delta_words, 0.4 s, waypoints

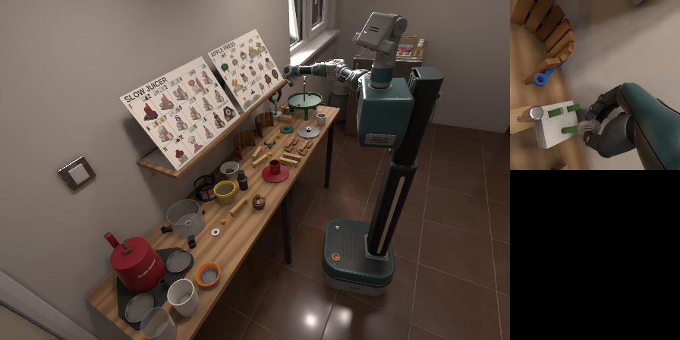R 51 773 1665, -2 97 22, -99 1 -16, 14, tips 15 32 124, 24 60 125, 6 62 125, -10 40 63, -21 39 57. Base. Camera 1661, -7 63 77, 99 12 0

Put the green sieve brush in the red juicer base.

R up 7 close 14t501514496i498492498m500494497r500500496l500500498 B500500500
